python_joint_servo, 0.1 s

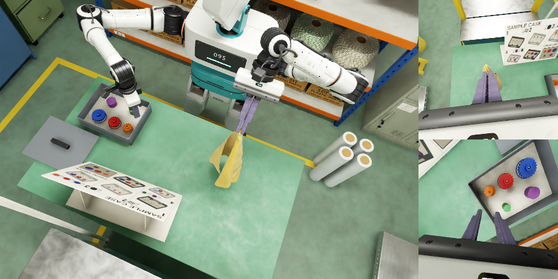R joints 103 58 -91 115 -79 96 -82, 400 -251 142, -1 0 -100, -64 -76 0, 34. L joints 136 40 -83 100 103 -104 66, 450 178 433, 54 1 -84, 5 -100 3, 3. Torso joints 301. Base. Camera 858 182 1171, -41 -9 -91, -39 92 8
right.servo_j([1.798, 1.012, -1.592, 2.013, -1.382, 1.677, -1.431])
right.gripper.move(0.034)
left.servo_j([2.367, 0.697, -1.442, 1.751, 1.790, -1.812, 1.149])
left.gripper.move(0.003)
torso.move(0.301)
base.move(0.000, 0.000, 0.000)

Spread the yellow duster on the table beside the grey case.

right.servo_j([1.798, 1.018, -1.591, 2.023, -1.388, 1.670, -1.429])
left.servo_j([2.449, 0.591, -1.458, 1.678, 1.810, -1.804, 1.164])
left.gripper.move(0.000)
